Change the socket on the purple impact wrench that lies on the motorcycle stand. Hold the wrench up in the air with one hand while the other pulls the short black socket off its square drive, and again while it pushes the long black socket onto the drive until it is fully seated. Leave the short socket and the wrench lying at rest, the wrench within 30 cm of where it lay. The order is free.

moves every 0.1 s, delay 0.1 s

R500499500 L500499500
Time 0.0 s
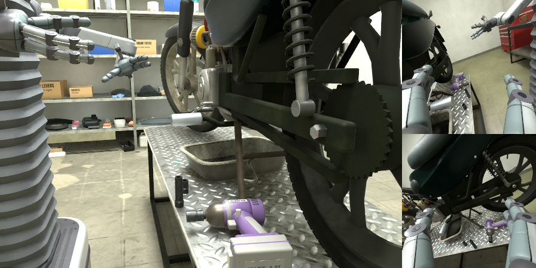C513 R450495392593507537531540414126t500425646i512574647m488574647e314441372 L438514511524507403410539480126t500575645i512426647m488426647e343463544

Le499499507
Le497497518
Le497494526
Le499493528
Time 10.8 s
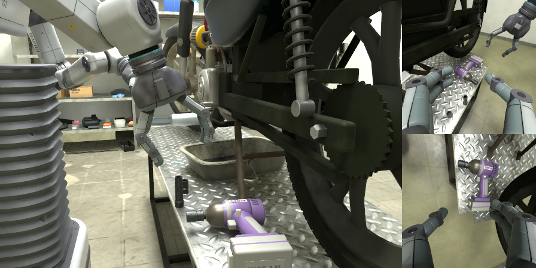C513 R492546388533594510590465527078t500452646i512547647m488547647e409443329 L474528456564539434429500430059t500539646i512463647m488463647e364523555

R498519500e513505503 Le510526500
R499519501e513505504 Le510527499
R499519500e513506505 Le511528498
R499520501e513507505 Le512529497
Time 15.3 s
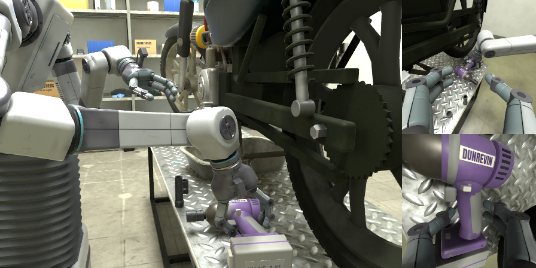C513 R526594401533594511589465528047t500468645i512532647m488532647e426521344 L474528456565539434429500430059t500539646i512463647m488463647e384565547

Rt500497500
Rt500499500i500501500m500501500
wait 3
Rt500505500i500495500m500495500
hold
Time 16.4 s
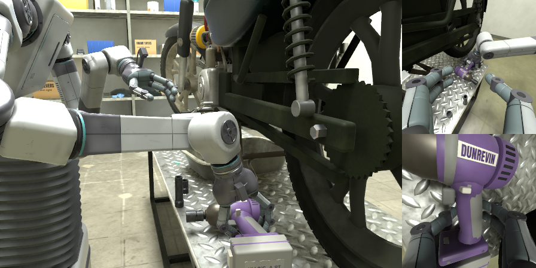C513 R527594401534594510589465528037t500473646i512527647m488528647e427522344 L474528456564539434429500430059t500539646i512463647m488463647e384565547

Rt500507498i500494498m500493498
Rt500523491i500481494m500479494
Rt500537480i500469487m500468487
Rt500540477i500466485m500466485
R499495500t500540477m500466486
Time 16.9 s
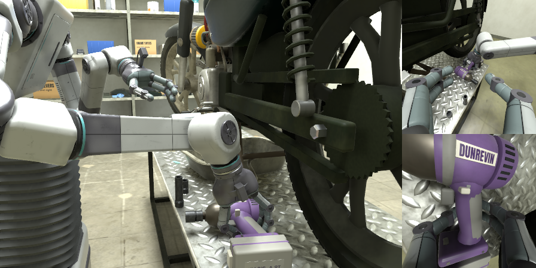C513 R527595401534594511589465528032t500476645i512525646m488525646e426522344 L474529456564539434429500430059t500539646i512463647m488463647e384565547

R499491500m500466486
R499481500
R500467500i500467486
R497454501
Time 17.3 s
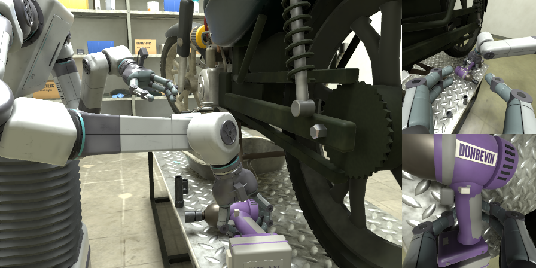C513 R527591401534594511589465528032t500475645i512524646m488525646e426520343 L474529456564539434429500430059t500539646i512463647m488463647e384565547

R489445501
R485453500502503503500 L498499498
R487468499506509505500 L500499494
R487483499509513508500 L501499490
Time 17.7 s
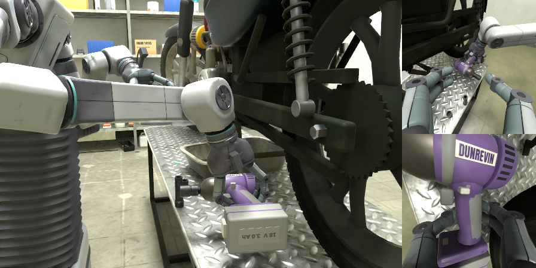C513 R523576401533594512590465524032t500475645i512524646m488525646e425508337 L474528455565539434429500430059t500539646i512463647m488463647e384565546

R488488498510513508500 L502499490
R487487498511513507500 L501498490
R484488498510513507500e496481494 L500498490
R482488499510513508500e495484495 L500499490
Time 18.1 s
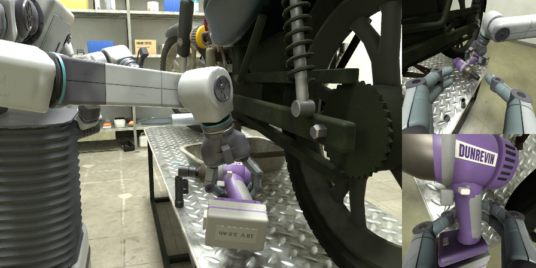C513 R518574401527594521596472502032t500475645i512524646m488525646e423500334 L475528451564539434429500430059t500539646i512463647m488463647e386564542

R482489500511514508500e489500497 L501498489
R481489500511514507500 L501498489
R481489499510513507500 L501499490
R483487498510513507500 L501498490
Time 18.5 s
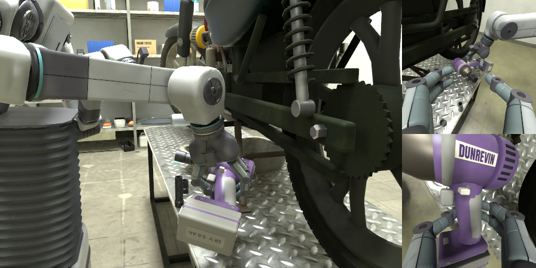C513 R511573401522593530596484479032t500475645i512524646m488525646e414506334 L476528446564539434429500430059t500539646i512463647m488463647e388564538

R483488499511513507500 L501498490
R481490499511513508500 L501498490e506497494
R481490499511513508500 L500498490e506497495
R481490500510513508500 L500498490
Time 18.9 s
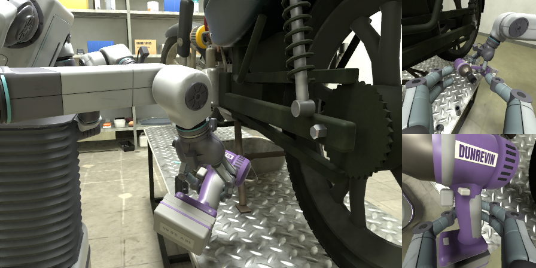C513 R504571401520589540592498460032t500475645i512525646m488525646e403516336 L477528441564539434429500430059t500539646i512463647m488463647e389563535

R481491499510514508500 L501499490
R481491500511513507500 L502499489
R481491499511513507500 L501498490
R481492500511513508500 L500498490
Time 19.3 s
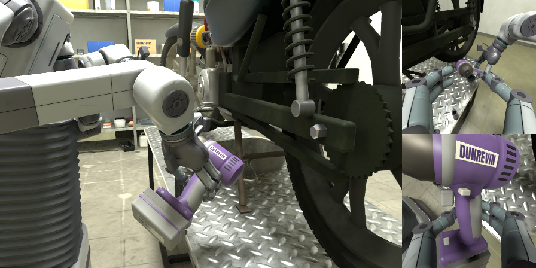C513 R496569401521584551580515442032t500476645i512525646m488526647e392523339 L478528436564539435429500430059t500539646i512463647m488463647e391563532

R481492500511513508500 L500498489
R481492499510513508500 L501498489
R481492499510513507500e478506509 L501497490
R484492500509510506500i500466485m500465484 L501498493
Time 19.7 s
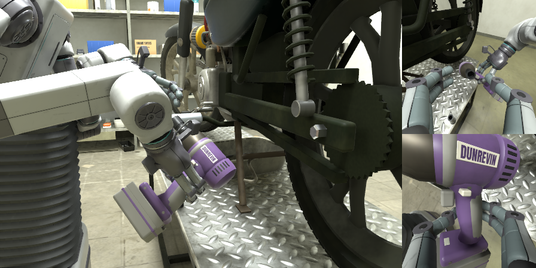C513 R488568401523578559565532432032t500477644i512525646m488526647e380527344 L479528431564539434429500430059t500539646i512463647m488463647e392562528

R491493500
L499498500
R499494499500500501500
hold
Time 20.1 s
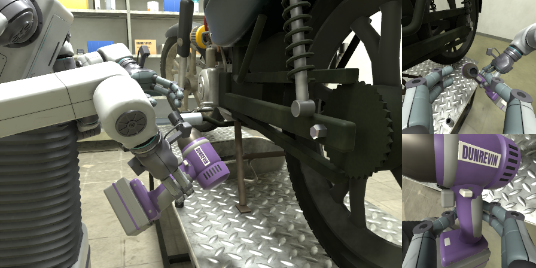C513 R486568401524576561561537430032t500477644i512526646m488526647e378528345 L480528430564539434429500430059t500539646i512463647m488463647e392562527

hold
hold
hold
R498494501 L498497501
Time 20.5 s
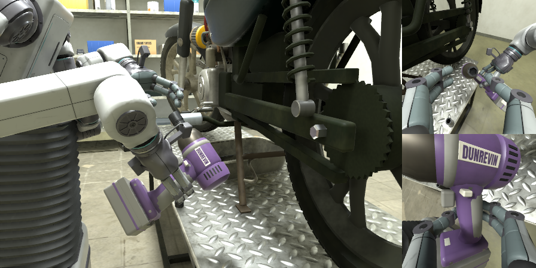C513 R486568401524576561561537430032t500477644i512526646m488526647e378528345 L479528430564539434429500430059t500539646i512463647m488463647e392562527

hold
hold
hold
L500502492500497500500t500497500i500503500m500503500
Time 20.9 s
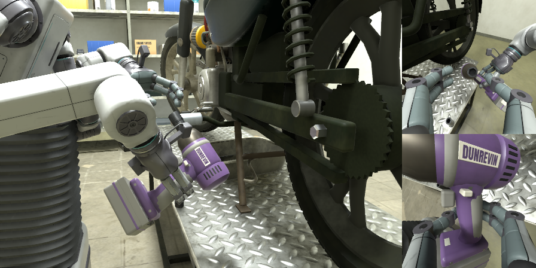C513 R486568401523576561561537430032t500477644i512526646m488526647e378528345 L479528430564539434429500430059t500539646i512463647m488463647e392562527

L502506484500493501500t500495500i500505500m500505500e499497482
L503508481501492501500t500495500i500505500m500505500e499496480
L504508485501494501500t500494500i500505500m500505500
L505509489t500498499i500501500m500501500
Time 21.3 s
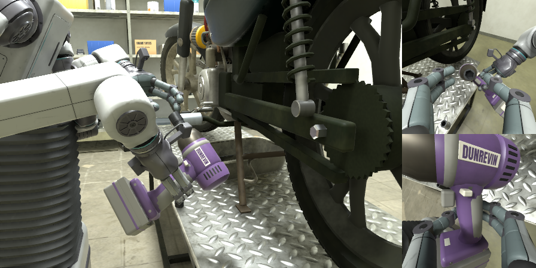C513 R486568401523576561561537430032t500477644i512526646m488526647e378528345 L481532424570541441435500424048t500533646i512468647m488468647e391561520

L505509492t500488497i500509498m500509498
L506508493t500498500i500502500m500502500
L506508494t500491498i500507499m500507499
L504504497t500503501i500499501m500499501
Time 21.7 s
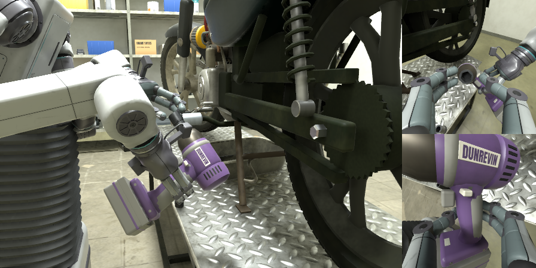C513 R486568401523576561561537430032t500477644i512526646m488526647e378528345 L484536421570541442436499423038t500527645i512472646m488472646e391560518

hold
L499498501
hold
Lt500497500i500503500m500503500
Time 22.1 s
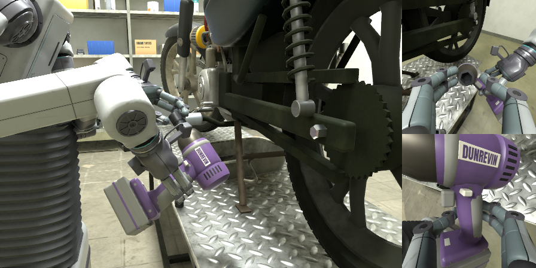C513 R486568401523576561561537430032t500477644i512526646m488526647e378528345 L485537420570541441436499423040t500529645i512472647m488472647e392560518

Lt500495500i500505500m500505500
Li500505500m500505500
Lt500495500i500505500m500505500
Lt500495500i500505500m500505500
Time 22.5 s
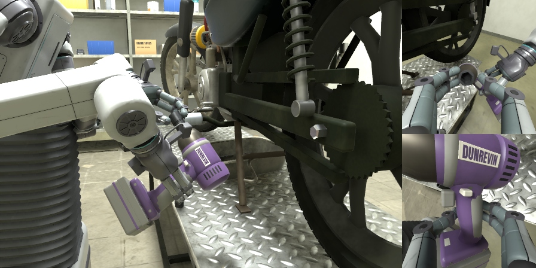C513 R486568401523576561561537430032t500477644i512526646m488526647e378528345 L485537420570541441436500423028t500523645i512478647m488478647e392560518

Lt500495500i500505500m500505500
Lt500495500i500505500m500505500
Lt500495500i500505500m500505500
R499493500500500501500 Lt500499500i500501500m500501500
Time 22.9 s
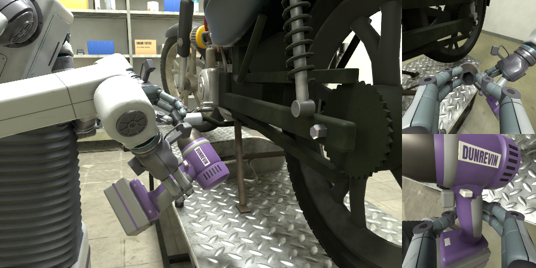C513 R486568401524576561561537430032t500477644i512526646m488526647e378528345 L485537420570541441436500423020t500519646i512482647m488481647e392560518

Lt500485493i500513495m500513495
Lt500470483i500525488m500524488
Lt500461474i500533482m500533482
L498497501t500463475i500532483m500531483
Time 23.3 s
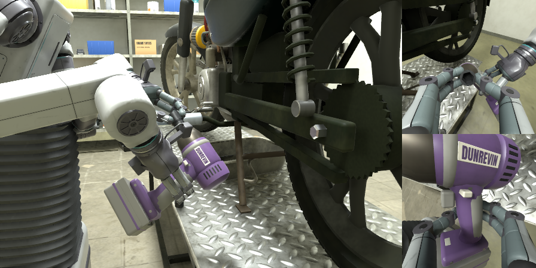C513 R486568401523576561561537430032t500477644i512526646m488526647e378528345 L485537420570541442436500423016t500516644i512483646m488483646e392560518

L497496502m500531484
L496494503
L494492504t500464476
L493489505
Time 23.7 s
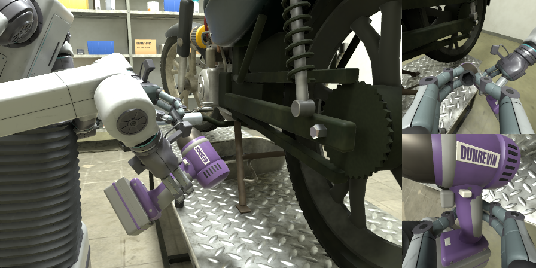C513 R486568402524576561562537430032t500477644i512525646m488526647e378528345 L484536421570542442436500423015t500516644i512484646m488483646e391560518

L492487506
Ri500467486m500466485 L491484507499500499500
L491487508
L492488507
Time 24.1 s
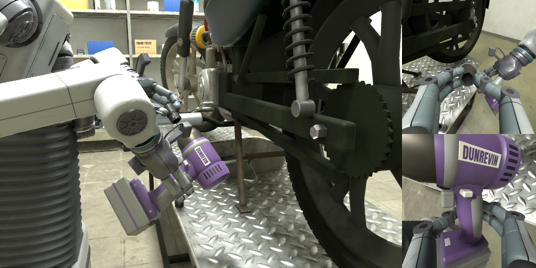C513 R486568401523576561561537430031t500477644i512526646m488526647e378528345 L481532423570541442436500423015t500516644i512483646m488483646e390561518

L491487507e503500502
L490487507
L491487507
L491487507
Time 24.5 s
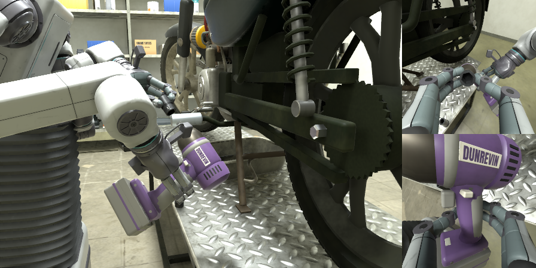C513 R486568401523576561561537430032t500477644i512526646m488527647e378528345 L478527426570541442436500423015t500516644i512483646m488483646e390561519

L494491505
hold
hold
hold
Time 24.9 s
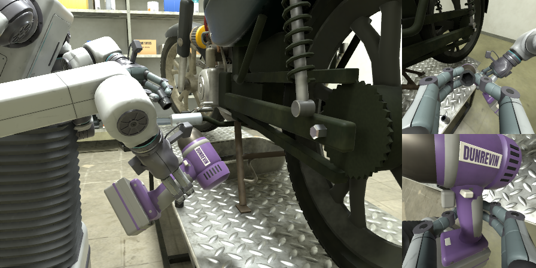C513 R486568401523576561561537430032t500477644i512526646m488527647e378528345 L477526427570541442436500423015t500516644i512483646m488483646e390561519

L507511502505500505500
L515524504509499511500e517493494
L520531505511499514500e529489501
L520531506512499514500e533487504
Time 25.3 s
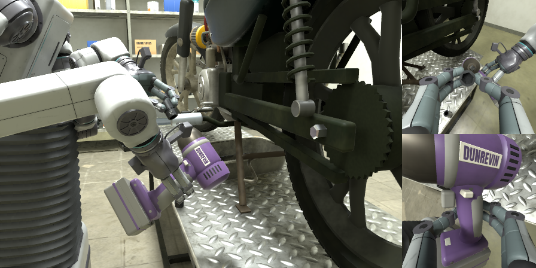C513 R486568401523576561561537430032t500477644i512526646m488527647e378528345 L482535428564555447437499422015t500516644i512483646m488483646e396559518

L520531506512499513500e537485506
R498494499 L519530505512499513500e539482509
L520530506512499514500e538480507
L520530506512499514500e535477503
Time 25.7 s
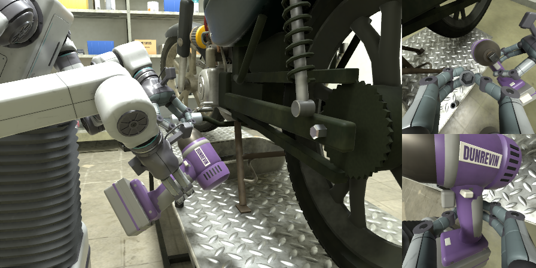C513 R486568401523576561561537430032t500477644i512526646m488527647e378528345 L491550430552575459438501422015t500516644i512483646m488483646e411552522

L519531505511499514500e534476502
L519530505511499513500e534473501
L518532505512500513500e530472495
L515533504511500513500e525472491
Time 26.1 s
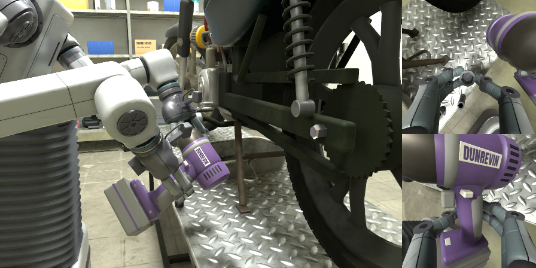C513 R486568401523576561561537430032t500477644i512526646m488527647e378528345 L499564433536590474439502421015t500516644i512483646m488483646e424541522

L511537503507499509500e515483493
L508541503e503496496
L503542502e495505497
L500537501e493506497
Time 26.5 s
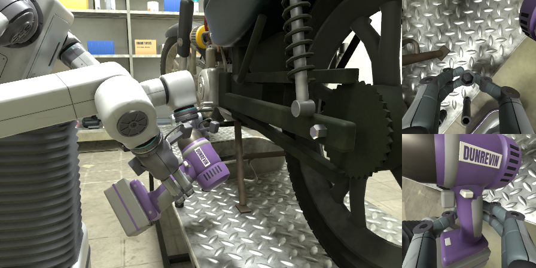C513 R486568401523576561561537430032t500477644i512526646m488527647e378528345 L503584434528594480439502421015t500516644i512483646m488483646e427538520

L498529500
L498522500
L499513500
L499508501
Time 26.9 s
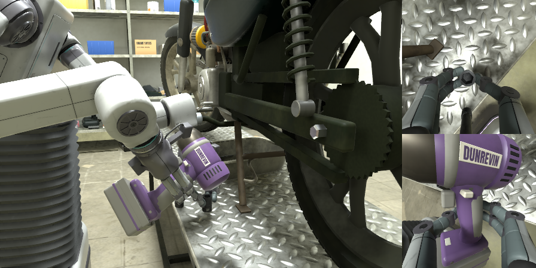C513 R486568401523576561561537430032t500477644i512526646m488527647e378528345 L503593433529594480439502421015t500516644i512483646m488483646e425540519

L498507501
L499506501
hold
L499501501t500465477i500532482m500532483
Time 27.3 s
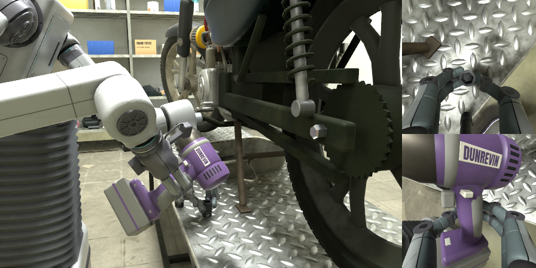C513 R486568401523576561561537430032t500477644i512526646m488527647e378528345 L503595433529593480439502421015t500516644i512483646m488483646e424541519

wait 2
Lt500472485i500525488m500525489
Lt500490496i500509497m500509497
Lt500501500i500499500m500499500
Lt500501500
Lt500501500i500499500m500498500
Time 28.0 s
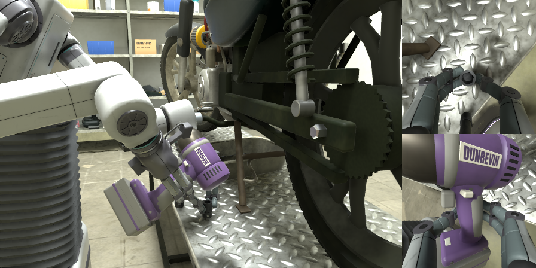C513 R486568401523576561561537430032t500477644i512526646m488527647e378528345 L503596433529594480439502421020t500518644i512481646m488481646e424541519

Lt500501500i500499500m500498500
Rt500538479i500465485m500464484 Lt500505500i500494500m500494500
Lt500514501i500487500m500489501
Lt500515501i500486500m500487500
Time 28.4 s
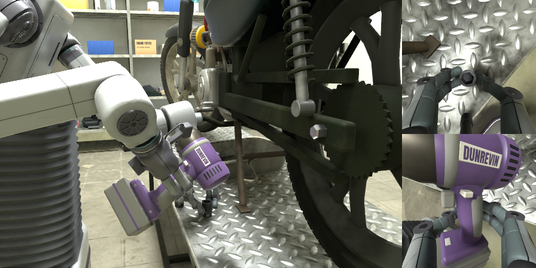C513 R486568401523576561561537430032t500477644i512526646m488527647e378528345 L503596433529594480439502421037t500527645i512473647m488474647e424541519

hold
Li500496500
Lm500498500
L497497502
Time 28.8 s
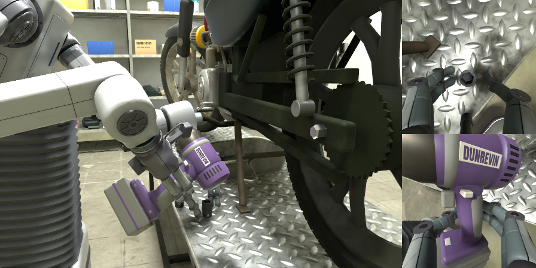C513 R486568401523576561561537430032t500477644i512526646m488527647e378528345 L503596433529594480439502421051t500535645i512466647m488467646e424541519

L488494509498500497500
L478492517495499493500e486521533
L473492522494498492500e480525541
L473492521494498491500e478522538
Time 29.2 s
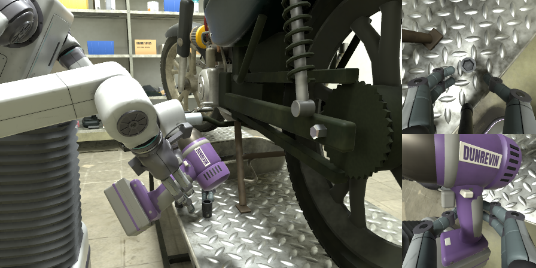C513 R486568401523576561561537430032t500477644i512526646m488527647e378528345 L496594439536590475440502420051t500535645i512466647m488466646e418549531

L475494518493498490500e475520535
L477497516491497489500e472518532
L481500512490497488500e471516528
L485502509489497486500e470514524
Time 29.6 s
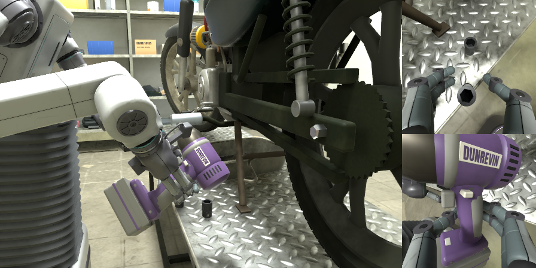C513 R486568401523576561561537430032t500477644i512526646m488527647e378528345 L486593446553578466444501417051t500535645i512466647m488466646e406557545

L488502506489497485500e470512519
L490502506490497486500
L493501504494498492500
hold
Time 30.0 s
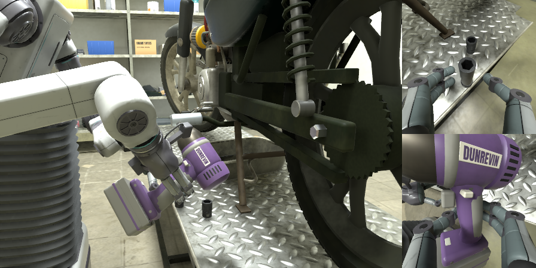C513 R486568401523576561561537430032t500477644i512526646m488527647e378528345 L483594447565565460447500415051t500535645i512466647m488466646e395561551

L500498500499500499500
hold
hold
L499498501
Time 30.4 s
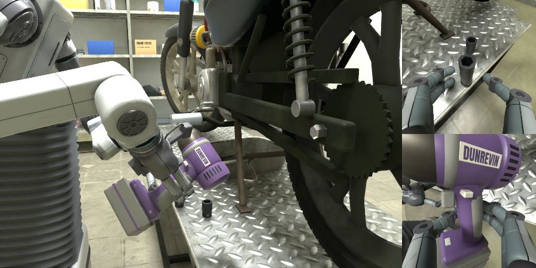C513 R486568401523576561561537430032t500477644i512526646m488527647e378528345 L483594447565564459447500415051t500535645i512466647m488466646e395561551

hold
Lt500495500i500505500m500505500
L498498501
Li500505500
Lt500495500i500505500m500505500
L499497501t500499500i500501500m500501500
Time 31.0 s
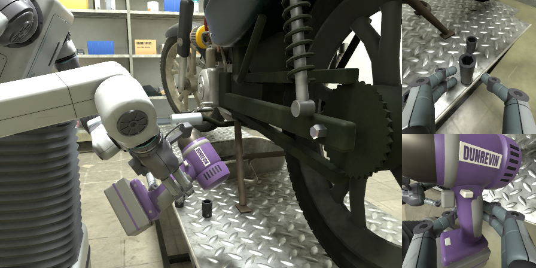C513 R486568401523576561561537430032t500477644i512526646m488527647e378528345 L483594447565564459447500415042t500530645i512471647m488471646e394561552

Lt500489497i500508498m500508498
Lt500498500i500502500m500502500
Lt500491498i500508499m500507499
Lt500481494i500516496m500515496
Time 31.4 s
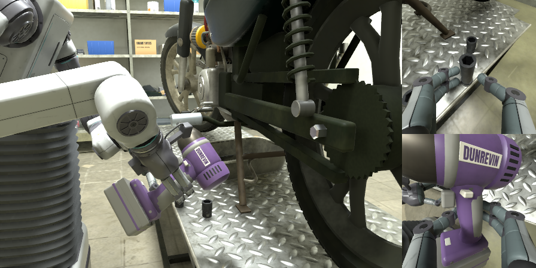C513 R486568401523576561561537430032t500477644i512526646m488527647e378528345 L483594447565564459447500415031t500524644i512476646m488476646e394561552

Lt500498501i500503501m500503501
Lt500501503i500496502m500501502
Lt500499500i500503499m500500501
Lt500479491i500519493m500517494
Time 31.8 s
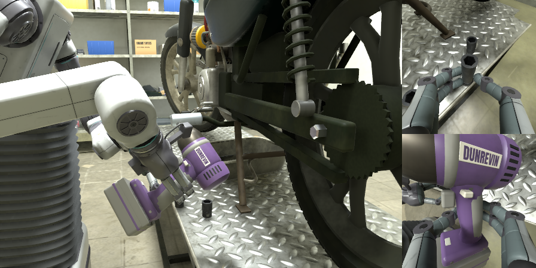C513 R486568401523576561561537430032t500477644i512526646m488527647e378528345 L483594447565564459447500415019t500517645i512480646m488482646e394561552

Lt500466479i500531486m500528486
L499498500t500466477i500531484m500528485
L499496500t500466477i500531484m500529485
L499492500t500468479i500532484
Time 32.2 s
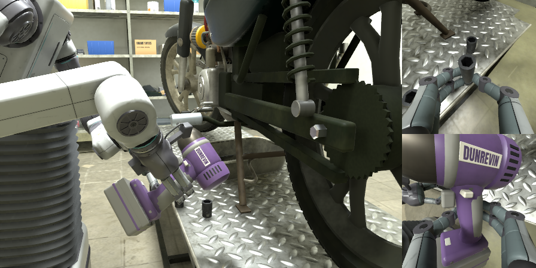C513 R486568401523576561561537430032t500477644i512526646m488527647e378528345 L483594447565564459447500415011t500512642i512483646m488485645e394561552

L499480501
L499465501i500533483e511496500
L498454499500500499500e514495499
L496450496499500497500e512495497
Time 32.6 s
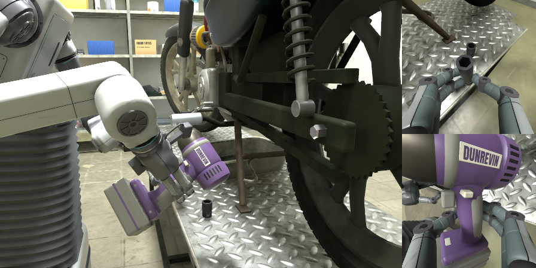C513 R486568401523576561561537430032t500477644i512526646m488527647e378528345 L483584447565564460447500415011t500512642i512483646m488485645e397560552

L493452492496501495500e506497496
L491454489494501491500e501500497
L489455487492502489500e499502497
L488456485492503488500e498502496
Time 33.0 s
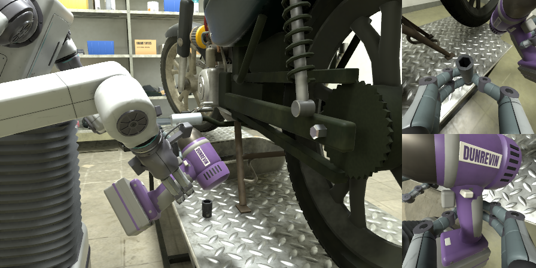C513 R486568401523576561561537430032t500477644i512526646m488527647e378528345 L480563443571553454446499416011t500512642i512483646m488485645e398560551

L489456485492502488500e498501494
L488456484491502488500e498501492
L487455484491503488500e499501492
L487457485491503488500e500501491
